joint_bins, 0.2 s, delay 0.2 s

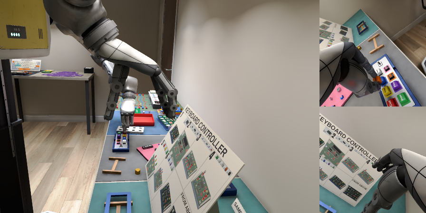R joints 78 77 -87 103 -103 35 -151, 625 -260 343, 4 2 -100, 91 41 5, 104, tips 9 -10 133, 25 112 135, 7 113 135, -11 113 131. L joints 4 60 -46 123 59 -40 -26, 397 243 73, 2 -5 -100, -34 94 -5, 3, tips 16 -35 134, 18 -62 136, 7 -47 73, -11 -44 65. Torso joints 906. Base. Camera 753 -665 480, -20 94 -28, 97 22 6

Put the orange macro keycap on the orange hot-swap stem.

128 128 128 128 128 128 128 255 128 128 128 128 128 128 128 128 128 128 128 128 127 127 128 129 125 128 129 0 128 128 128 128 128 128 128 128 128 128 128 128 128 128 128 128
